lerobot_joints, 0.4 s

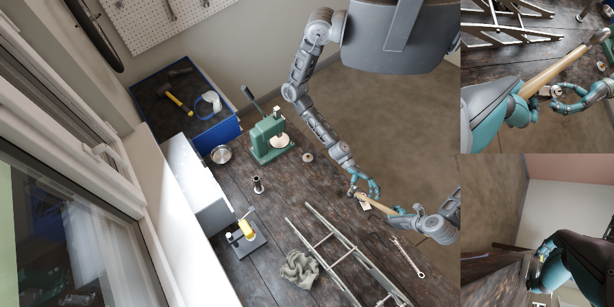R joints 2 21 -59 84 78 6 -131, 396 50 24, 86 15 -49, -13 99 8, 55, tips 17 23 125, 22 80 126, 4 106 125, -13 107 121. L joints 44 29 -60 61 86 -86 0, 448 166 116, -85 -9 -53, -48 57 67, 0, tips 9 -66 107, 16 -36 97, 6 -50 67, -9 -36 60. Torso joints 664. Base. Camera 968 -103 1243, -43 -35 -83, -36 91 -20
{"right_j1.pos": 2.1, "right_j2.pos": 20.7, "right_j3.pos": -59.2, "right_j4.pos": 84.0, "right_j5.pos": 78.5, "right_j6.pos": 6.0, "right_j7.pos": -130.6, "right_grip.pos": 57, "right_thumb_x.pos": 16.9, "right_thumb_y.pos": 23.3, "right_thumb_z.pos": 124.6, "right_index_x.pos": 21.5, "right_index_y.pos": 79.6, "right_index_z.pos": 125.8, "right_middle_x.pos": 4.2, "right_middle_y.pos": 106.2, "right_middle_z.pos": 125.3, "right_ring_x.pos": -12.6, "right_ring_y.pos": 107.1, "right_ring_z.pos": 121.5, "left_j1.pos": 43.9, "left_j2.pos": 28.8, "left_j3.pos": -60.1, "left_j4.pos": 60.8, "left_j5.pos": 86.5, "left_j6.pos": -86.3, "left_j7.pos": 0.2, "left_grip.pos": 0, "left_thumb_x.pos": 9.5, "left_thumb_y.pos": -66.1, "left_thumb_z.pos": 107.1, "left_index_x.pos": 15.8, "left_index_y.pos": -35.7, "left_index_z.pos": 96.9, "left_middle_x.pos": 5.6, "left_middle_y.pos": -50.1, "left_middle_z.pos": 66.7, "left_ring_x.pos": -9.4, "left_ring_y.pos": -36.1, "left_ring_z.pos": 59.8, "t1.pos": 663.8, "forward.pos": 0.0, "left.pos": 0.0, "turn_left.pos": 0.0}

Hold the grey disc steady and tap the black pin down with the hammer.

{"right_j1.pos": 3.0, "right_j2.pos": 22.0, "right_j3.pos": -60.3, "right_j4.pos": 84.3, "right_j5.pos": 78.0, "right_j6.pos": 6.7, "right_j7.pos": -128.7, "right_grip.pos": 41, "right_thumb_x.pos": 17.7, "right_thumb_y.pos": 29.5, "right_thumb_z.pos": 123.6, "right_index_x.pos": 18.9, "right_index_y.pos": 74.1, "right_index_z.pos": 124.8, "right_middle_x.pos": 4.2, "right_middle_y.pos": 106.2, "right_middle_z.pos": 125.2, "right_ring_x.pos": -12.5, "right_ring_y.pos": 107.1, "right_ring_z.pos": 121.5, "left_j1.pos": 43.7, "left_j2.pos": 28.9, "left_j3.pos": -59.7, "left_j4.pos": 60.7, "left_j5.pos": 87.1, "left_j6.pos": -86.1, "left_j7.pos": -0.6, "left_grip.pos": 0, "left_thumb_x.pos": 16.4, "left_thumb_y.pos": -81.3, "left_thumb_z.pos": 94.5, "left_index_x.pos": 12.3, "left_index_y.pos": -31.4, "left_index_z.pos": 89.6, "left_middle_x.pos": 6.3, "left_middle_y.pos": -48.8, "left_middle_z.pos": 61.0, "left_ring_x.pos": -8.6, "left_ring_y.pos": -37.6, "left_ring_z.pos": 54.4, "t1.pos": 664.0, "forward.pos": 0.1, "left.pos": -0.1, "turn_left.pos": 0.0}
